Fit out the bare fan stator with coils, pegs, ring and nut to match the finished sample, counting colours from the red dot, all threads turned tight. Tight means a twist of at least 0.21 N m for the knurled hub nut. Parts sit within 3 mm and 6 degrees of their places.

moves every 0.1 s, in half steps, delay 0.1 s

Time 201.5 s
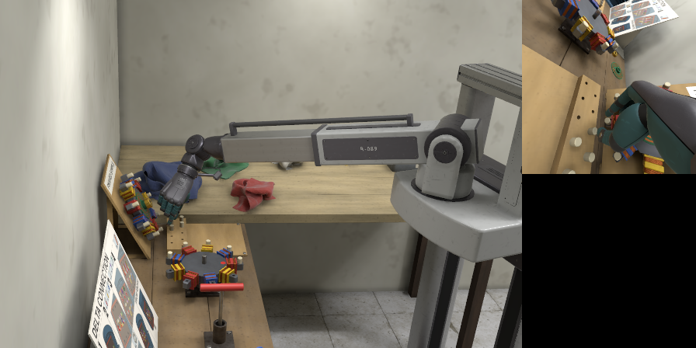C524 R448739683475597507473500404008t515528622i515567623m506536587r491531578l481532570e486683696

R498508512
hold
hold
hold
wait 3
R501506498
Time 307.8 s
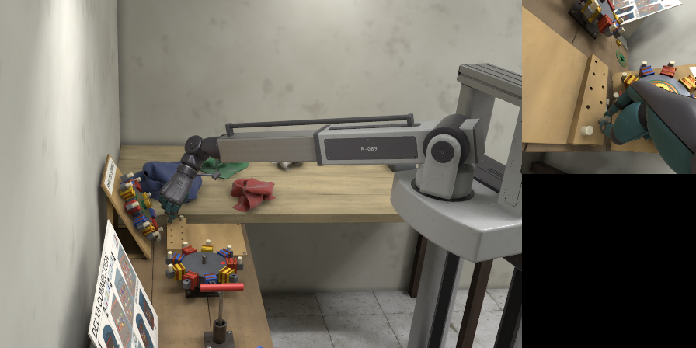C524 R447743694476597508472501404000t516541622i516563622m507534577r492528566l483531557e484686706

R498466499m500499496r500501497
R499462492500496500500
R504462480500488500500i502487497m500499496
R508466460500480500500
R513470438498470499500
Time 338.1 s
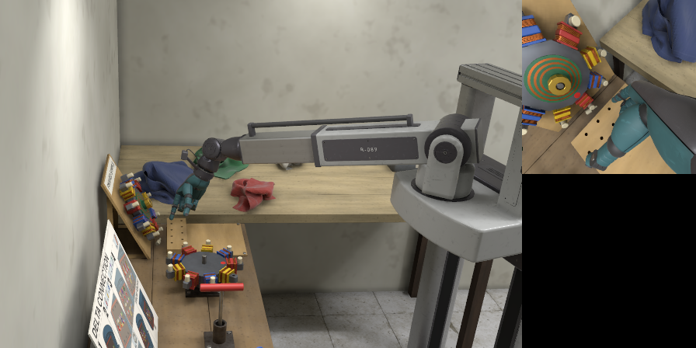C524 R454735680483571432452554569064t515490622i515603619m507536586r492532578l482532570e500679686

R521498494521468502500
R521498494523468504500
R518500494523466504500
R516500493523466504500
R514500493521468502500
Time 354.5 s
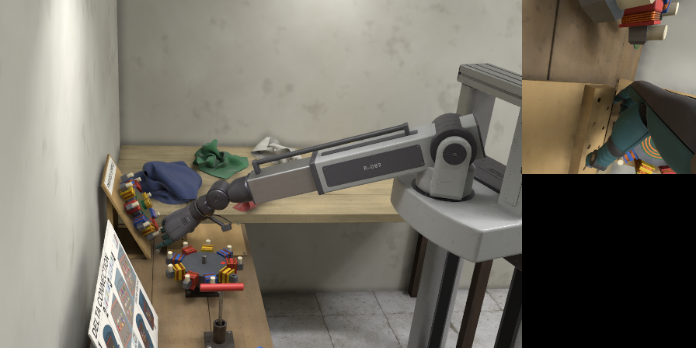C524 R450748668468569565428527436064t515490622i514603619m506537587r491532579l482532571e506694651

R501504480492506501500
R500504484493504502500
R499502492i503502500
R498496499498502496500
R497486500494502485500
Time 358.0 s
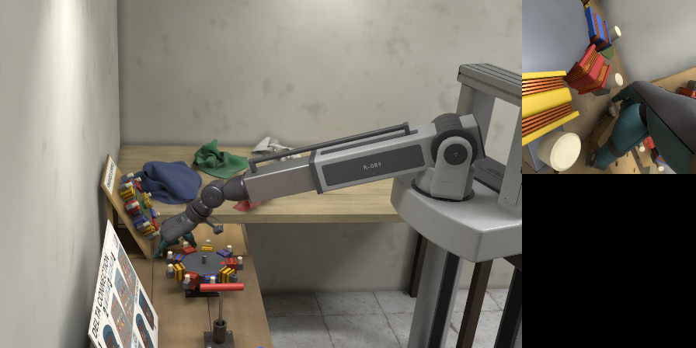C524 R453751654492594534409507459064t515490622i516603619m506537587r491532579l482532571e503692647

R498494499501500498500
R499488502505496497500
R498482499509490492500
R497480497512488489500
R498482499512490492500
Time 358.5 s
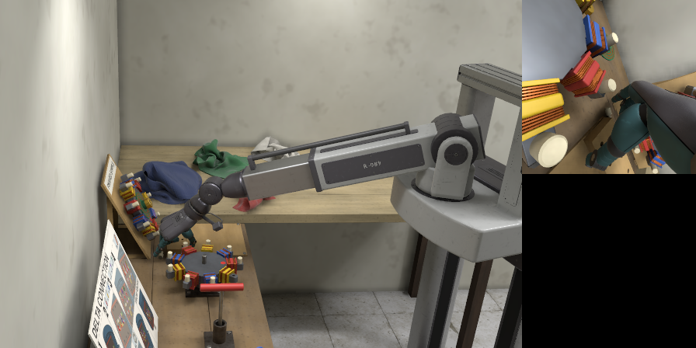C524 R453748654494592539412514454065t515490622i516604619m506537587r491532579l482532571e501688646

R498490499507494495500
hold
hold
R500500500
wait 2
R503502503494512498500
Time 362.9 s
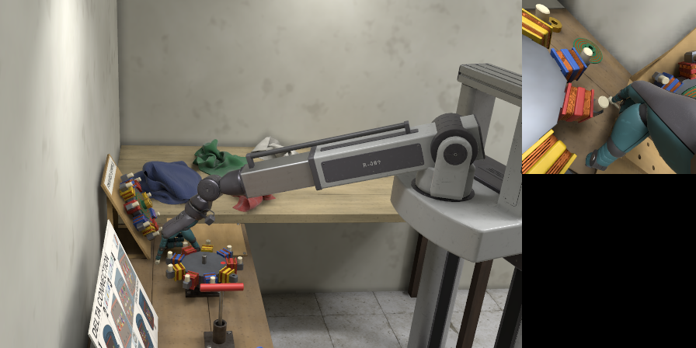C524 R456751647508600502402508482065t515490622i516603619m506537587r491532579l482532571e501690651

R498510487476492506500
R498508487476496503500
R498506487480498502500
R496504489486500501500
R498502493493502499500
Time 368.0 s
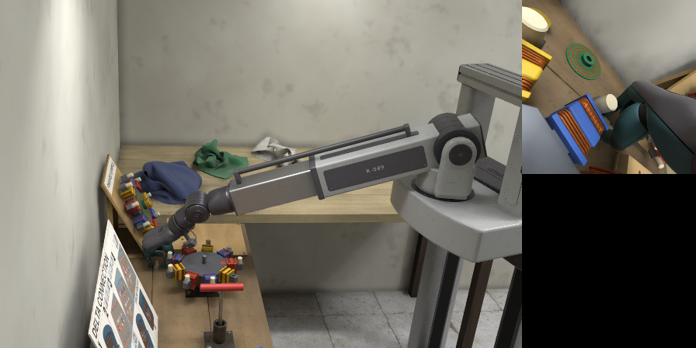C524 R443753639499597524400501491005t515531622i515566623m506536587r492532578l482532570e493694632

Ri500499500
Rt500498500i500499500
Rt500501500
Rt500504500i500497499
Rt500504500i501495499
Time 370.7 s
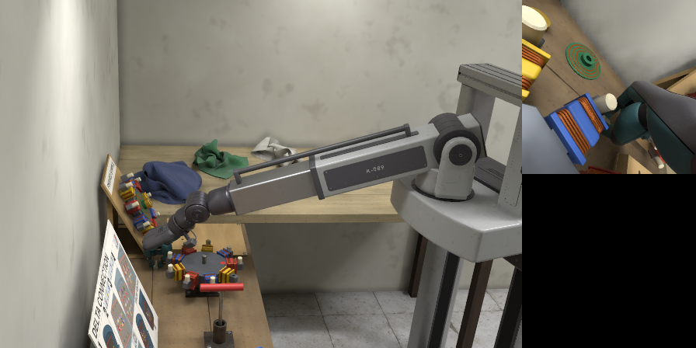C524 R443753639499597524400501491000t515539621i516562622m506533579r492530570l483531562e493694632

R498492499
R498488499
R498484499
R500482500
R504484498502492501500
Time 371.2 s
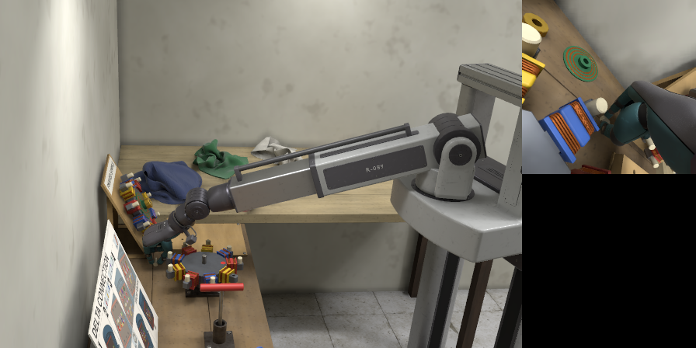C524 R443749639499597524400501491000t515539621i516562622m506533579r492530570l483531562e494691632

R508488496502480501500
R510488495500470500500
R510486498500464500500
R511486499500462500500
R512486502500462500500
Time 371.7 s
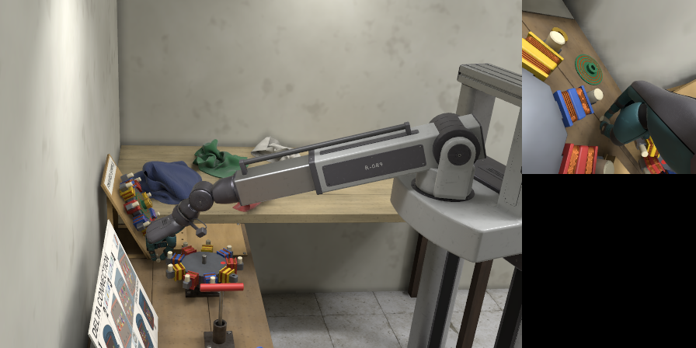C524 R445746638492597523406501466000t515539621i516562622m506533579r492530570l483531562e497688637

R510486503500462500500
R510486506500460500500
R511488509500460500500
R511488512500462500500
R510490516500462500500
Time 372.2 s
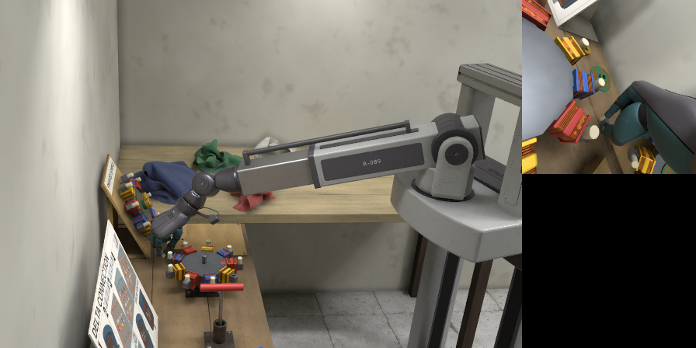C524 R448742640484597519424500435000t515539621i516562622m506533579r492530570l483531562e498685647

R510490519500460500500
R509492523500460500500
R508492525501462498500
R508494528501462498500
R508496528500462500500
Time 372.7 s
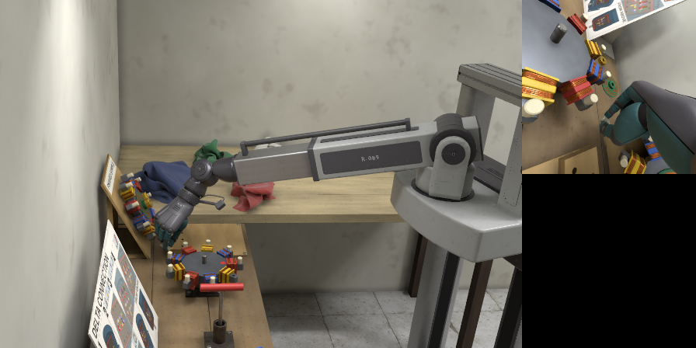C524 R451740645478597513451501413000t515539621i516562622m506533579r492530570l483531562e495683659

R508498531500462500500
R507500529501462498500
R507502532501462498500
R507502532500462497500
R508504531498462499500
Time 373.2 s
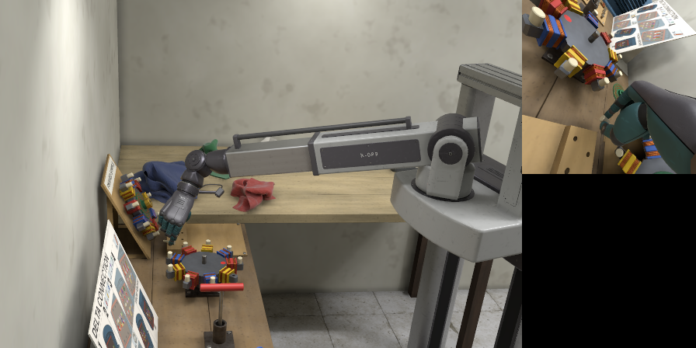C524 R453740653476597504484501401000t515539621i516562622m506533579r492530570l483531562e489683672

R507506529500460500500
R506506526501460498500
R508506528500462497500
R508508525500462497500
R508510522501462498500
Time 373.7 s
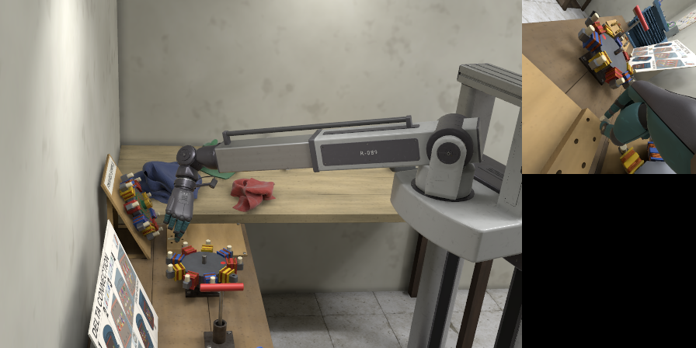C524 R455741661476597495520500402000t515539621i516562622m506533579r492530570l483531562e481685681

R507510519501462498500
R509510518501462498500
R508510515501462498500
R508508512501462498500
R507508511501468498500
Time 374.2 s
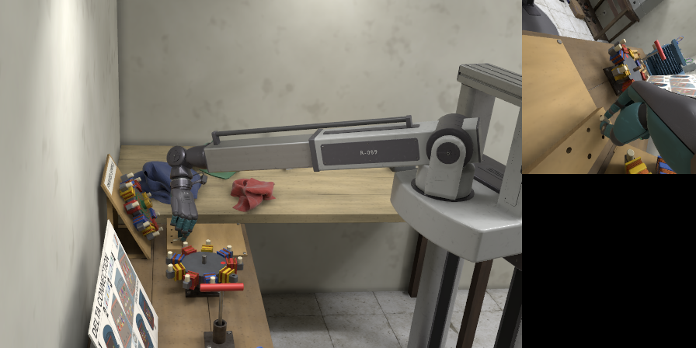C524 R458744665479597488552500415000t515539621i516562622m506533579r492530570l483531562e473687685

R505508507501476498500
R503506503501486498500
hold
hold
hold
R498502499500502497500
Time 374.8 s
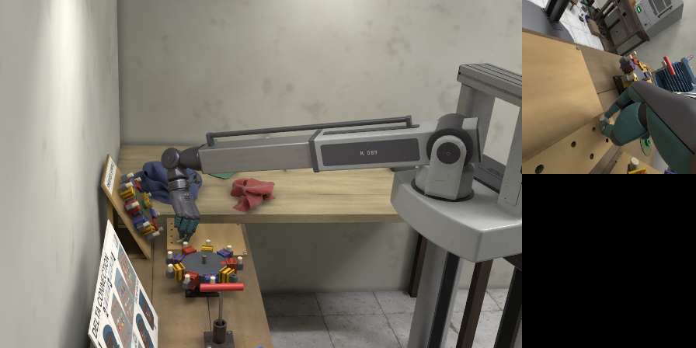C524 R459745666482597486562500421000t515539621i516562622m506533579r492530570l483531562e470688684

R498506499
R498506499
R498504499
R500502500
hold
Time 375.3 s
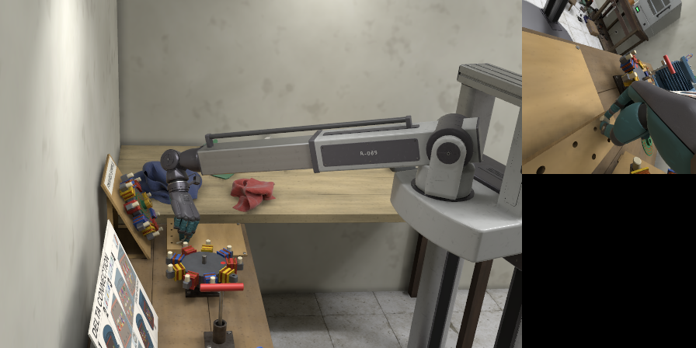C524 R459746666483597486561499421000t515539621i516562622m506533579r492530570l483531562e470689685

Rt501504499i501495499m500500498
hold
Rt501503499i501497499m500500499
Rt500501500i500499500m500500501r500500499
Rt500500499i500501500r500500501
Rt500499500r499500500
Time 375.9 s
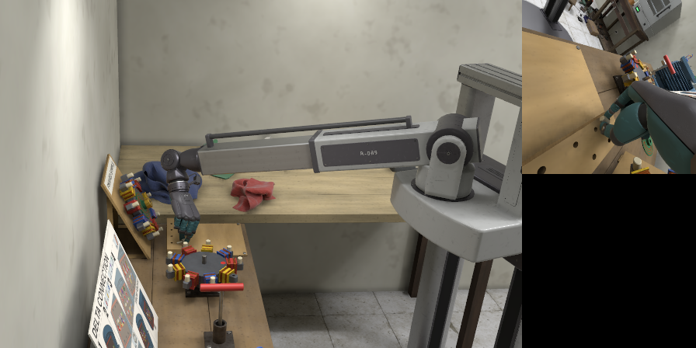C524 R459746666483597486561499421000t515539622i516563622m506534578r492530570l483531562e470689685

Ri500501500r500500499
Rt500499500i500501500r500500499
Rt500498500i500502500
hold
Rt500498500m500500501r500500501l500500501
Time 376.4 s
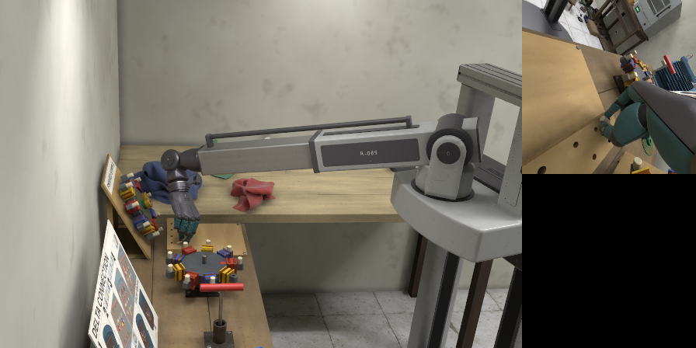C524 R459746666483597486561499421000t515537621i516564622m506534578r492530570l483531562e470689685

Rt500495500i499503500m500501503r499501503l500500504
Rt500493501i499503501m500501505r499500505l500500505
Rm500501505r499500505l500500505
R498496499t500496500m500501504r500501503l500500504
R498492499i500498500m500501503r500501502
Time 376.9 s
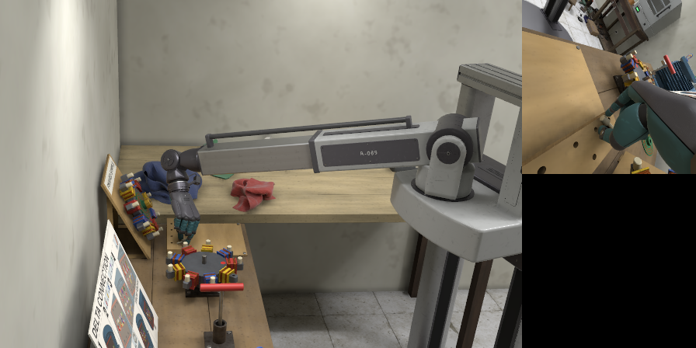C524 R459746666483597486561499421005t515531622i515568623m506535584r491530576l483531567e470689685

R498484499m500501502l500501502
R500478497l500501502
R500482497m500501501
Rl500501502
R500500500
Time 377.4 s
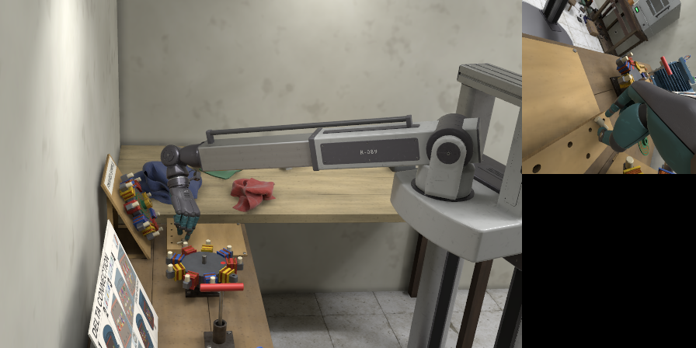C524 R459742666483597486561499421007t515529622i515566623m506536586r491531578l482532569e470686685

hold
hold
hold
R504496498500508500500t501498500i500501500
R508492496497518500500
R508492496494528500500
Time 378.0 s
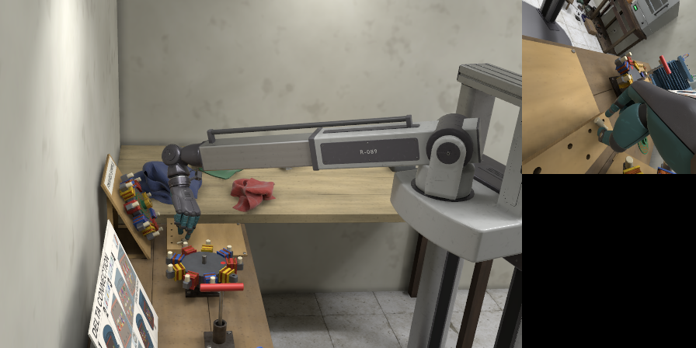C524 R460741666482597486556499417008t515528622i515567623m506536586r491532578l482532570e472685685

R507494498494536500500i500501500
R507496498493540499500
R505496497491540498500
R503496497491538498500
R501496498490538497500
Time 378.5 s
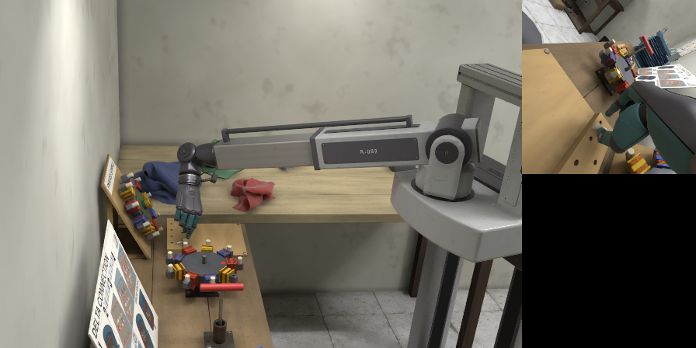C524 R461740665478597487525492404009t515527622i515567623m506536587r491531578l482532570e483686688

R503496500490538497500
R501496498488538495500
R500498500487538494500
R500500500487538494500
R500500500487536494500
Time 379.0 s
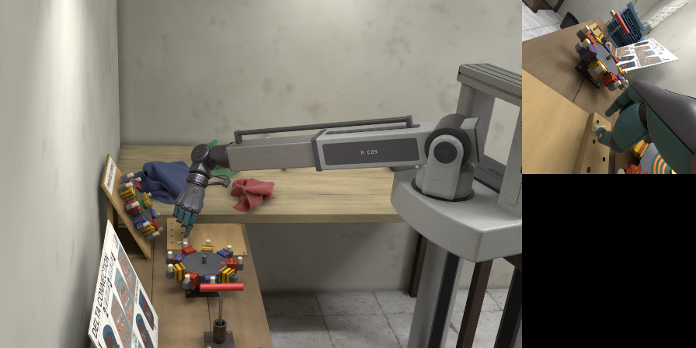C524 R462739665478596484490482402009t515527622i515567623m506536587r491531578l482532570e493688691

R501498498487536494500
R500498500485536493500
R500498500484536491500
R499500502484534491500
R500500500484534491500
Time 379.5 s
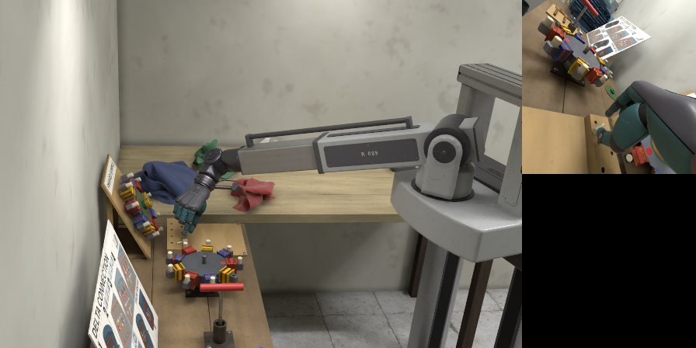C524 R462739665479595478458471414009t515527622i515567623m506536587r491531578l482532570e501691691

R498500499484534491500
R498500499482536493500
R499502502482534493500
R499502502481534492500
R499500502481534492500
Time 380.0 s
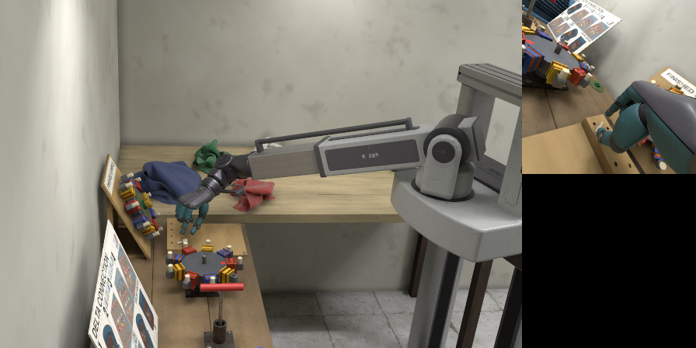C524 R462739665478592469432463437009t515527622i515567623m506536587r491531578l482532570e509694690

R500500500481534492500
R500502500481532492500
R499502502481532492500
R499502502479534490500
R500502500479534490500
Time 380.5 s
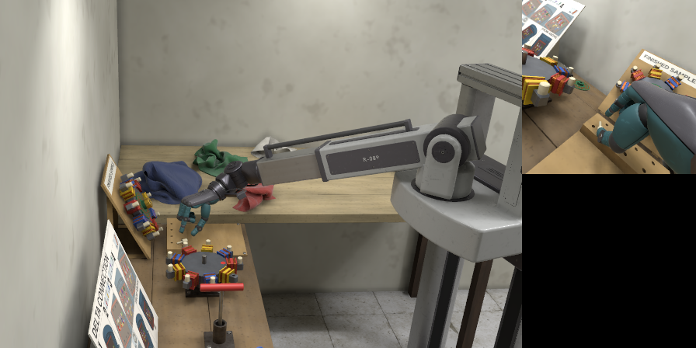C524 R461739666474588460414460468009t515527622i515567623m506536587r491531578l482532570e516697687

R500502500478532492500
R500502500478532492500
R500504500478532492500
R500504500480532493500
R500504500480532493500
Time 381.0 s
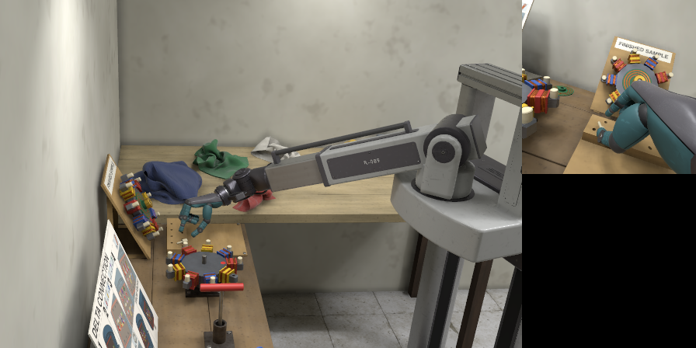C524 R461739666467581451407464502009t515527622i515567623m506536587r491531578l482532570e523700682

R500504500477532493500
R500504500477532493500
R500504500477530493500
R500504500477530493500
R500504500477532493500
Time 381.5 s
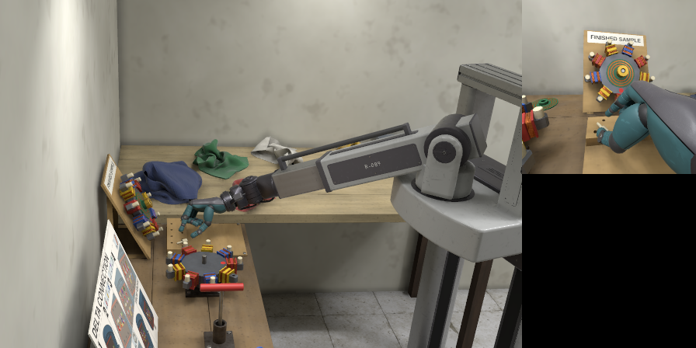C524 R461740666457572445410474535009t515527622i515567623m506536587r491531578l482532570e527702677

R500504500477532493500
R501504498477532493500
R501506498477532496500
R501506498477532496500
R501506498477530496500
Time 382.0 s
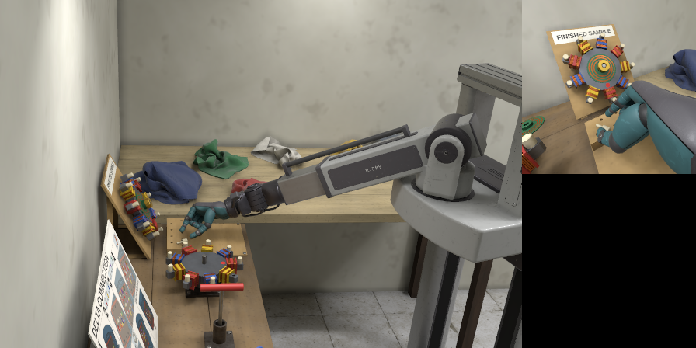C524 R461741666444562445424489564009t515527622i515567623m506536587r491531578l482532570e531703669

R501506498480528496500
R502508501483522496500
R502510501487516497500
hold
hold
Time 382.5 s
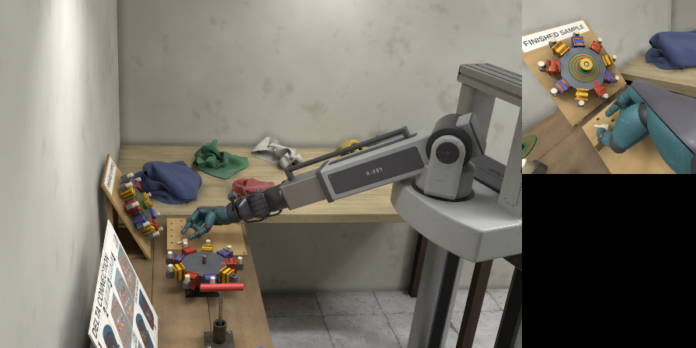C524 R462742666436556447437500577009t515527622i515567623m506536587r491531578l482532570e532704665

R498502499
hold
R498502499t500501500i500499500
R495512496500502500500t500503500i500496500
R492522494t500505499i501493499m500498496r500499496l501500498
R492522494502502501500t499500500i500499500m500500501r500499500l500500501
R494516498t500499500i500502500m500500501r500500501
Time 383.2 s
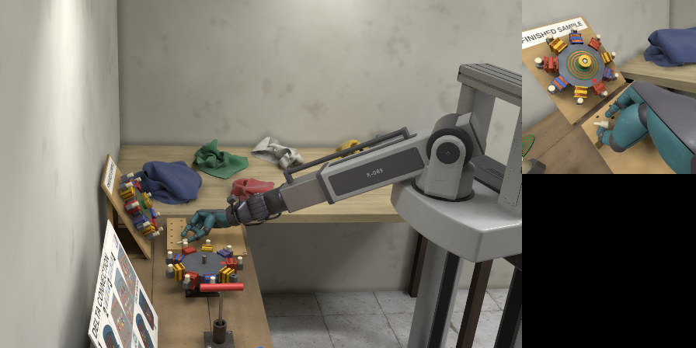C524 R461745666435556448437500578004t515530621i516563622m506536585r491531577l482532569e532708664

Rr500500501
R500506500
hold
hold
hold
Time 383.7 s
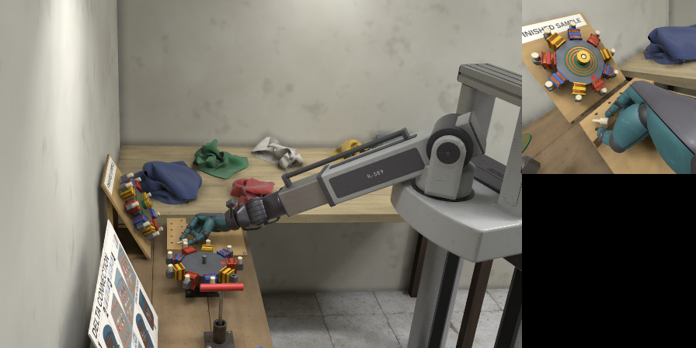C524 R461747666435556449438499578007t515529622i516566623m506536587r491531578l482532570e531709664

hold
Rt500501501i500498500
Rt499504500i500495499
hold
Rt499505500
Rt500505500i500502500
Rt500506500
Rt500507500
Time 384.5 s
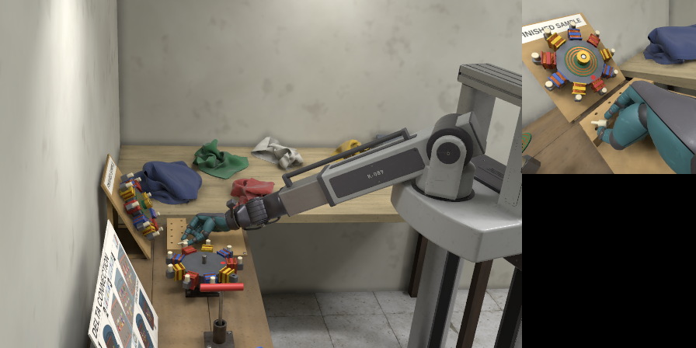C524 R461747666435556448437499578003t515531623i516563622m506536587r491531578l482532570e532709664

Rt500507499i500503501
Rt500509499
Rt500510499i499507501
Rt500510498
Rt500511498
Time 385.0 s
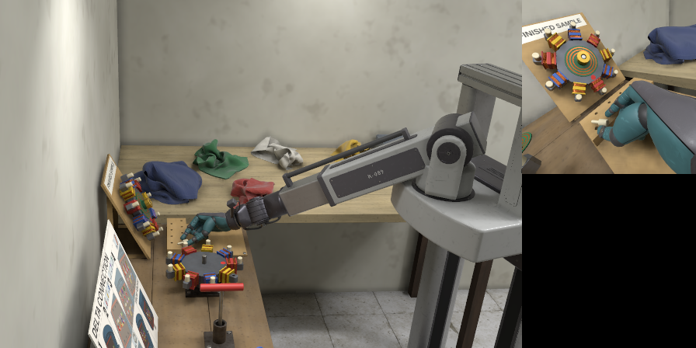C524 R461747666435556448437499578005t515533624i515569623m506536587r491531578l482532570e532709664

Rt500508497i500496500
Rt500512496i501491499m500499497r500499497l501500498
Rm500498496r500499496l501499497
Rm500498496r500499496l502499496
Rt500514496i500497499m500498496r500499496l501499496
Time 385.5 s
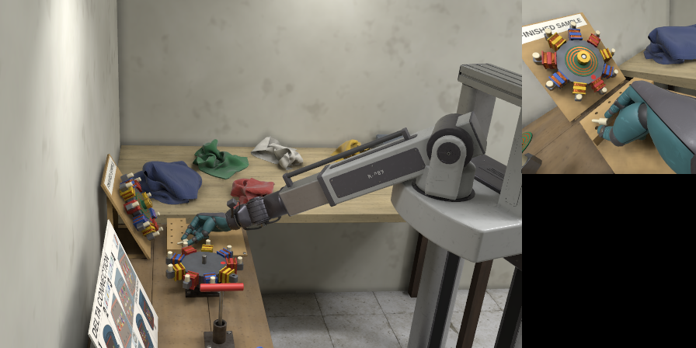C524 R461747665435556448437500578000t515533624i516562622m506534583r492530575l482531567e532709664

Ri500497500m500499496r500499496l501500497
Rm500499496r500499496l501500498
Rr500499496l501500498
Rt500514496i500498500m500500497
R492504501t500515496r500500497
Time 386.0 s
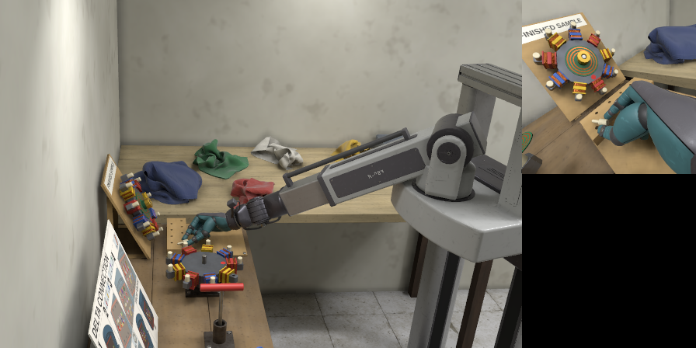C524 R462747665435556448437500578000t515534624i516560622m506533578r492529571l483531563e532709664

Ri500498500
Rt501516495i501498499
Rt501516495i501497499r500500498
hold
Ri500498500
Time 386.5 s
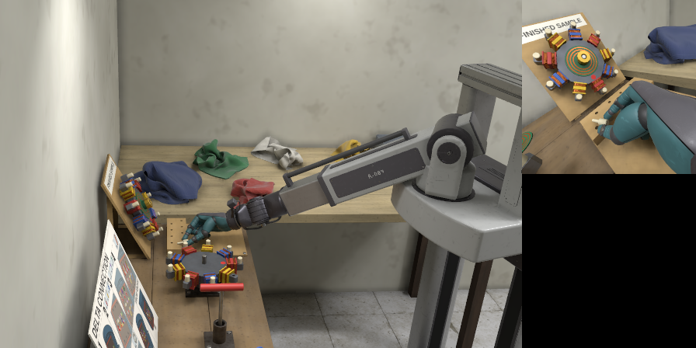C524 R462747665435556448437500578000t515534624i517559621m507533577r492529570l483531562e532709664

hold
hold
hold
Rt501517495
Ri500497499
hold
